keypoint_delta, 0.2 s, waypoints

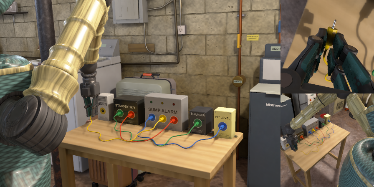R -252 434 1555, 1 100 2, 94 0 -34, 13. Camera 507, -1 22 98, 100 5 0

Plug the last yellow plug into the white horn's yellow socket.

R507507534514500497486500500
